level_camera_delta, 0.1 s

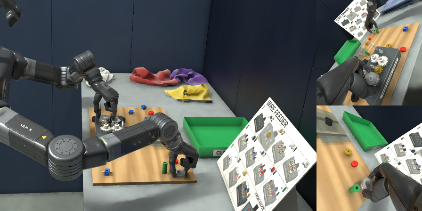R 130 735 1243, 0 100 0, 80 0 60, 20, tips 15 22 125, 15 69 126, 7 44 70, -10 40 62, -21 39 56. L -150 675 1516, 0 100 0, -92 0 38, 29, tips 15 -16 124, 15 -77 126, 7 -43 73, -10 -42 63, -22 -40 56. Base. Camera 762, 3 38 93, 100 -8 0

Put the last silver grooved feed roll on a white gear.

R500500500500500500485t501519496i502481495m500500497r500500497l500500498 L500500500500500500501t500500500i500500500m500500500r500500501l501501503 B500500500
